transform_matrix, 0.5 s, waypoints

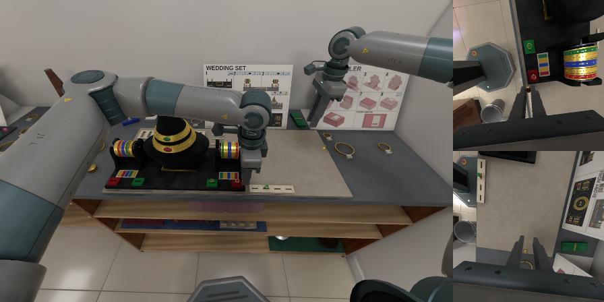R 628 -397 164, 0 0 -100, 99 -13 0, 24. L 443 -107 91, 0 -1 -100, 99 -13 0, 12. Base. Head -6 46. Camera 136 -12 549, 69 -7 -72, -11 -99 0
right matrix: 0.130 0.991 -0.003 0.628 0.991 -0.130 0.003 -0.397 0.003 -0.003 -1.000 0.164; gripper: 0.024
left matrix: 0.132 0.991 0.004 0.443 0.991 -0.132 -0.006 -0.107 -0.006 0.005 -1.000 0.091; gripper: 0.012
base: 0.000 0.000 0.000
head: -0.108 0.799

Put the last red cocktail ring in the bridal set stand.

right matrix: 0.130 0.991 -0.001 0.628 0.991 -0.130 0.002 -0.396 0.002 -0.002 -1.000 0.164
left matrix: 0.131 0.991 -0.001 0.454 0.991 -0.131 -0.001 0.092 -0.001 -0.001 -1.000 0.141; gripper: 0.000
